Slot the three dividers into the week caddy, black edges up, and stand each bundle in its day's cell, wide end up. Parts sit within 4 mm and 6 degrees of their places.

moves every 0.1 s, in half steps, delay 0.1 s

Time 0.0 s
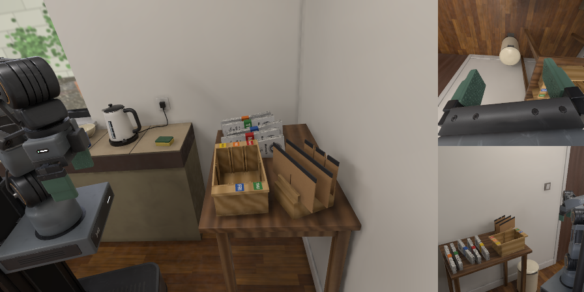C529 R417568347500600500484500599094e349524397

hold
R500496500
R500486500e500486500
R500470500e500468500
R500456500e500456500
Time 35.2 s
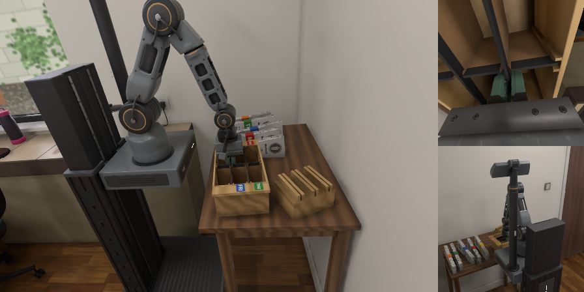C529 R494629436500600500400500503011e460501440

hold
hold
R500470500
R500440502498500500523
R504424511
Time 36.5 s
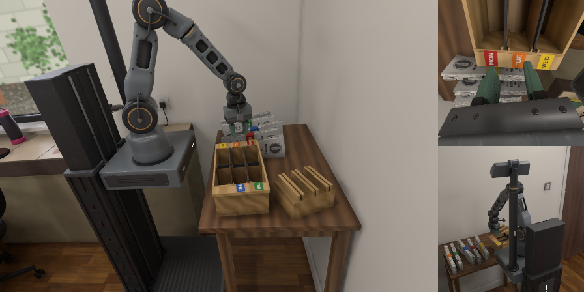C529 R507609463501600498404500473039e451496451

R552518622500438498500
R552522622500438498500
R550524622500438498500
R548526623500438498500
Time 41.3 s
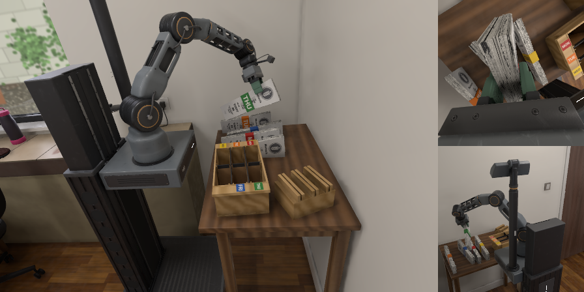C529 R535584507530585457453474416027e462511478

R479428370457542462500
R476436366457542462500
R474446364456542464500
R471452361456542464500
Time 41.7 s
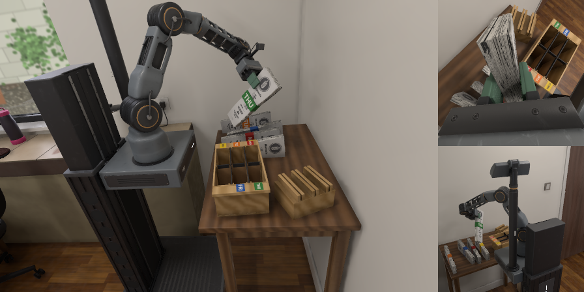C529 R530570481532560426424470442027e455503471

R469462361458540464500
R465470362457540462500
R463482361458540464500
R463490363458540464500
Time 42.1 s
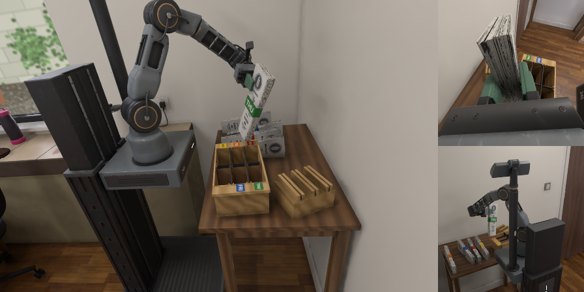C529 R524563452519527406405480475027e454500464

R464500365463536469500
R465510372468530474500
R470516394480520484500
R477516421490510492500
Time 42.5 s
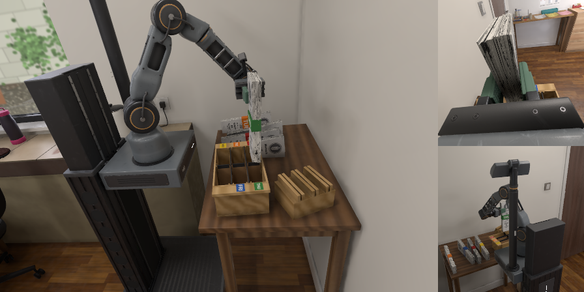C529 R516563425499501400400498501027e459501458

R487510456
hold
hold
hold
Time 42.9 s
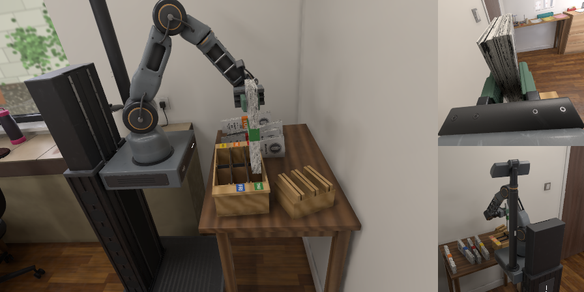C529 R514565417497499400400500503027e461502454

hold
R502532498
R502564498
R502586498498500500500
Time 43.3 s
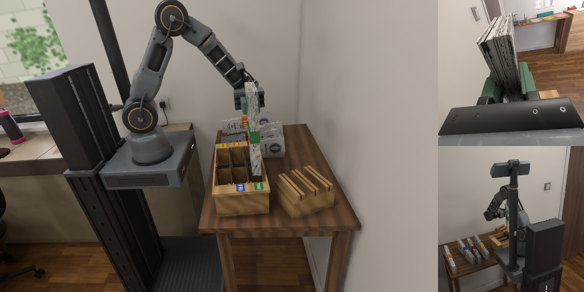C529 R514569417497499400400500503027e462503454

R500590500
R500592500
R500590500
R500580500
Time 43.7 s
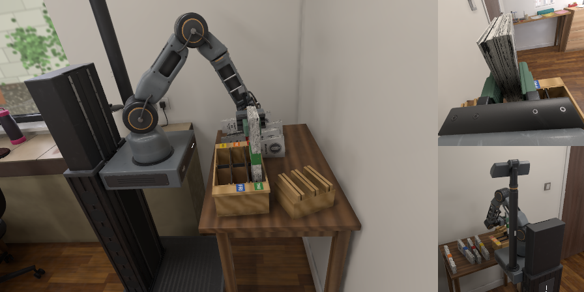C529 R514588417497499400400500503027e475512457

R500566498
R500538500
R500514500
hold
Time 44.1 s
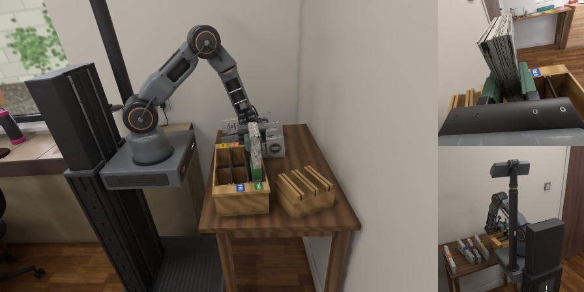C529 R514599417497499400400500503027e483522459

hold
hold
R498500498
R498502498
R498506500
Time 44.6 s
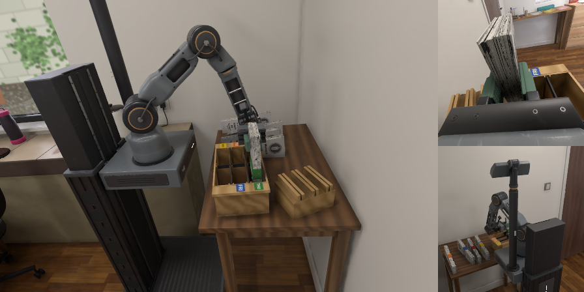C529 R514599417497499400400500503027e483522459

R500508500
R500510500
R500500500
hold
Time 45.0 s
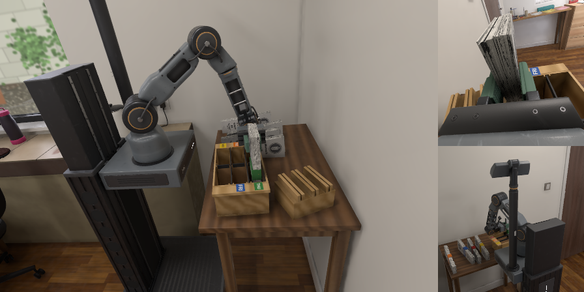C529 R514600417497499400400500503028e484522459

hold
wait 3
R500500500500500500513
hold
hold
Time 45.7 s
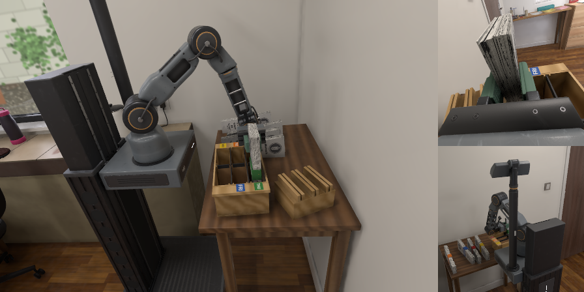C529 R514600417497499400400500503027e484522459

hold
hold
hold
hold
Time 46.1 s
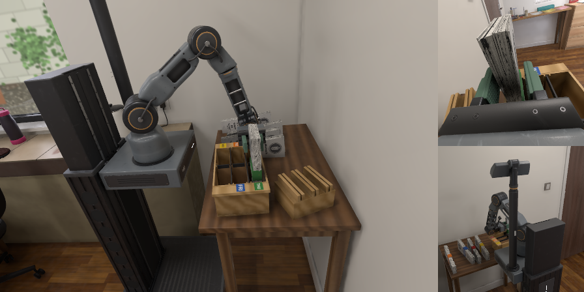C529 R514600417497499400400500503040e484522459

hold
hold
hold
hold
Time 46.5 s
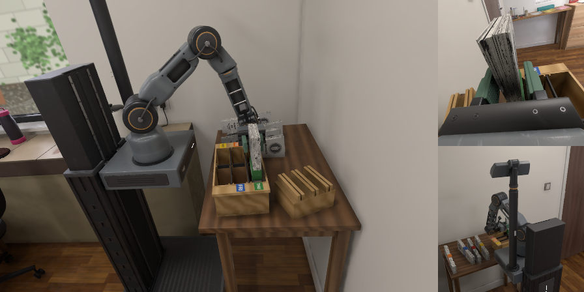C529 R514600417497499400400500503040e484522459

hold
hold
hold
hold
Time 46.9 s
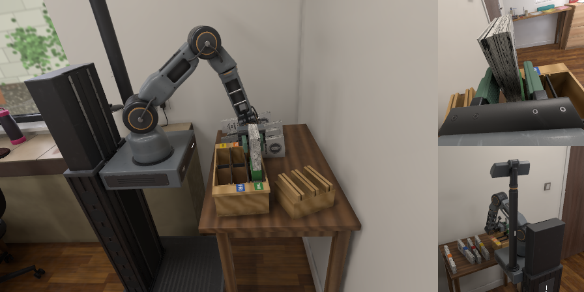C529 R514600417497499400400500503040e484522459

hold
hold
hold
hold
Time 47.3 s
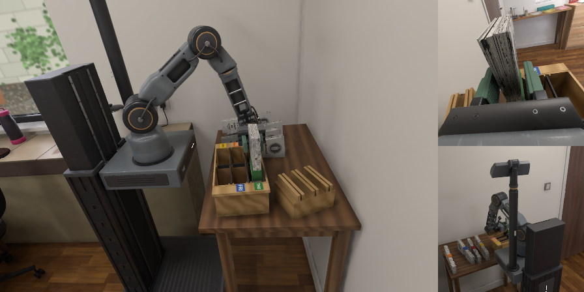C529 R514600417497499400400500503040e484522459

hold
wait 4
R501500533
R504500567502498502504
R515500601510490508500
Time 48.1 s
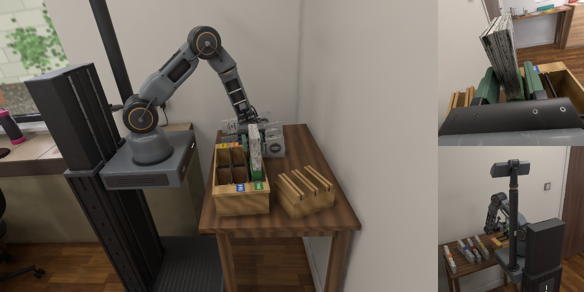C529 R514600421497499400400500503040e483523461

R528498613518480519500
R541496608528470527500
R551496596534464534500
R557498586538460537500
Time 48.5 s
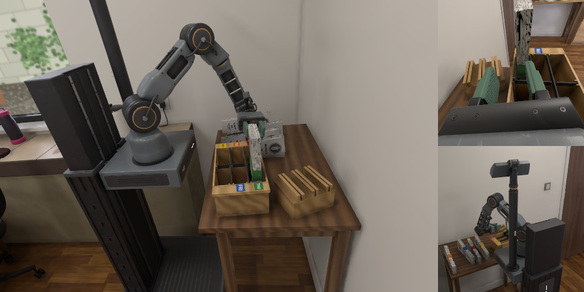C529 R520600443512514402402486486044e477520472

R560498581539458539500
R562500581539458539500
R562504581538458537500
R560510583538458537500
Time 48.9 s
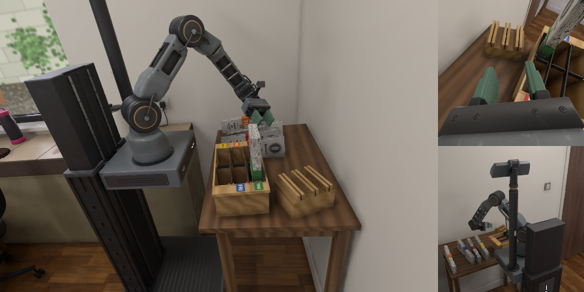C529 R533600460530546416417469453044e470514473

R555514587538458537500
R549520590539458539500
R542526591539458539500
R532534593539460539500
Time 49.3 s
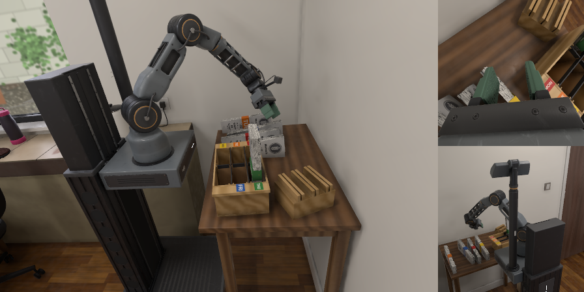C529 R544603479535574443445467423044e469513473

R522538594540460537500
R512544596540460537500
R504548595539458539500
R494554597539460539500
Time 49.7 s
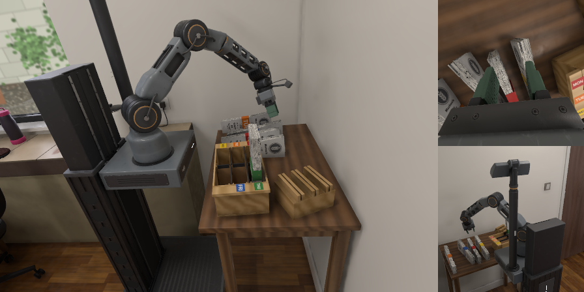C529 R547611499525594475478480405044e473517474

R486558597536464535500
R483552583525474523500
R483544565515486513500
R489526535
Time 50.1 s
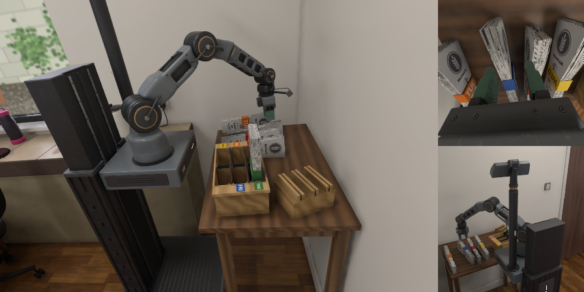C529 R545621517508600498503498400044e479527479

hold
hold
hold
hold
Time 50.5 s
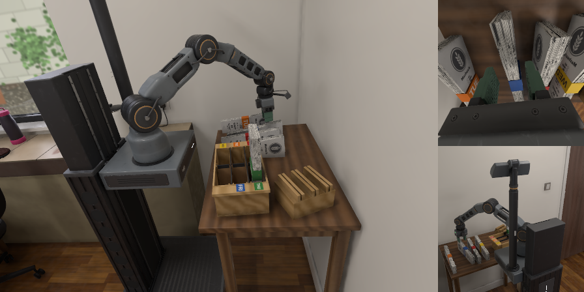C529 R544624520506600500503500400044e480530481

R500530500
R502560502500500500490
R502574502
R502562502
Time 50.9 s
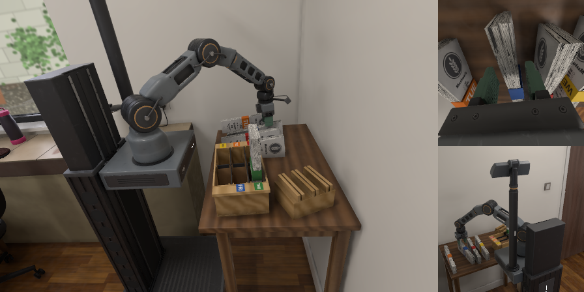C529 R544632520506600500503500400044e481533482

R500536500
R500514500
hold
R500500498500500500489
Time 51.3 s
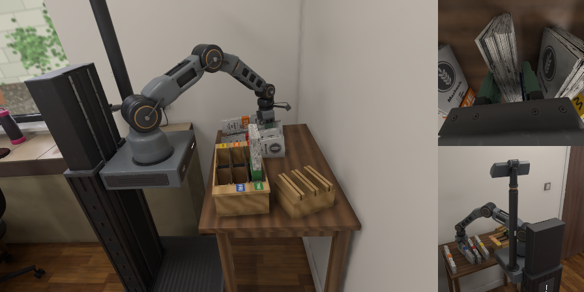C529 R545638520506600500503500400034e483538483

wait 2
R500498500500500500493
hold
R500498500500500502504
R500500500
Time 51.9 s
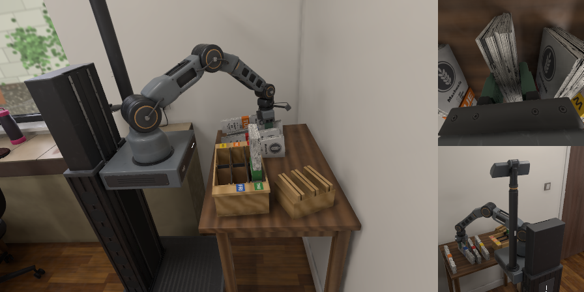C529 R545638520506600500503500400027e483538483

R500500500500500500500
hold
hold
hold
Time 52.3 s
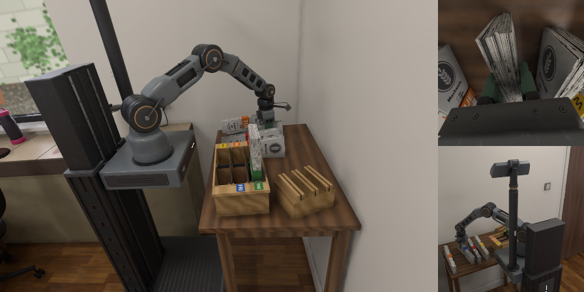C529 R544638520506600500503500400027e483538483

hold
R500464500
R500428498
R497390496497504496500
R492374493490510492500
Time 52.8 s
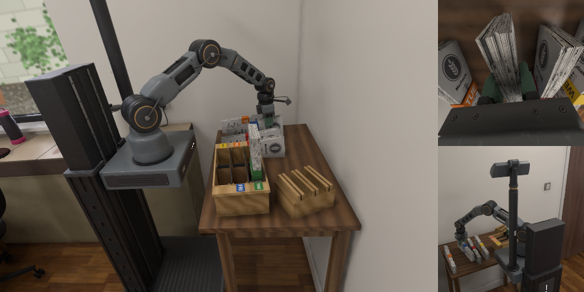C529 R544629520506600500503500400027e482534482

R487364486480520482500
R477366478472530473500
R466370466465538469500
R456374454462540465500
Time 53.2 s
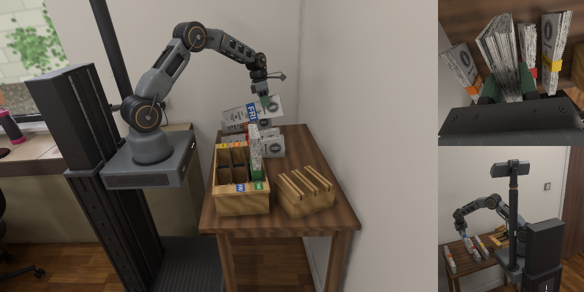C529 R541601517520597484486486402027e471519479

R445384440462542463500
R433394426461542461500
R428410411460542463500
R426424401460542463500
